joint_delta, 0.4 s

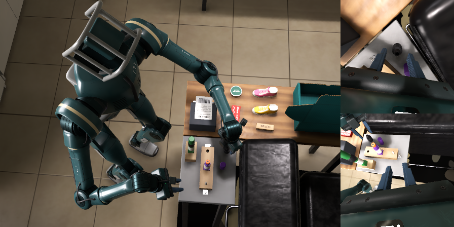R joints 29 37 -12 121 -119 91 -7, 476 -186 1001, 46 47 -76, 72 -69 1, 26. L joints 57 14 -54 70 -130 101 108, 545 108 858, 0 1 -100, 92 -40 0, 50. Torso joints 403. Base. Camera 727 -550 2691, -24 33 -91, 84 54 -3

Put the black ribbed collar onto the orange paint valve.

L480494486471486458489500 B500500500
